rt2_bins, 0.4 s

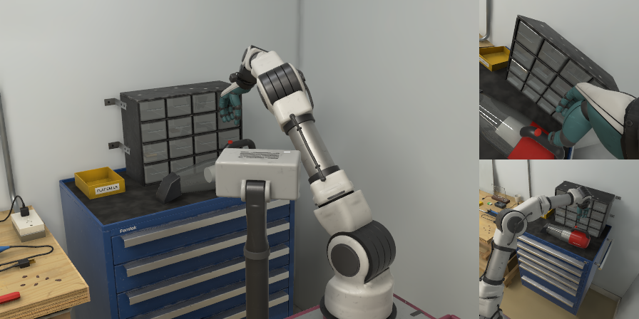R 993 -200 1183, 0 0 -100, 99 10 0, 42, tips 15 19 124, 21 76 125, 4 76 125, -12 76 122. Camera -537 715 1623, 81 -50 -31, -53 -85 -2

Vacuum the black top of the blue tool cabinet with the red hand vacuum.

0 131 129 127 128 128 128 143 128 128 128 128 128 128 128 128 128 128 128 128
